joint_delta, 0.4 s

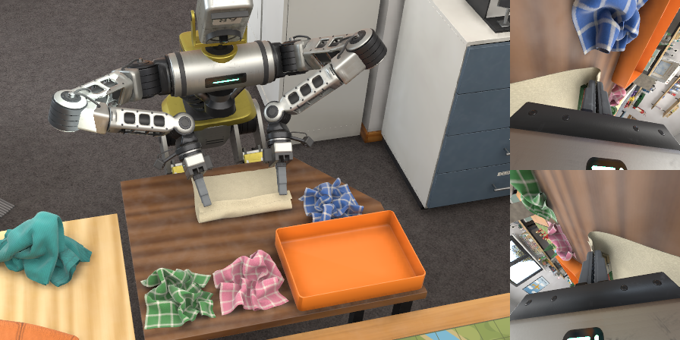R joints 114 48 -118 144 -141 71 18, 418 -131 839, 75 14 -65, -66 4 -75, 2. L joints 127 24 -129 137 -139 65 34, 428 73 838, 77 -14 -63, 63 -5 78, 2. Torso joints 234. Base. Camera 1727 -407 2164, -71 22 -67, 28 96 2

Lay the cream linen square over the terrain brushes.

R529499505489598475476502 L521512512489589452450502 T499 B500500500
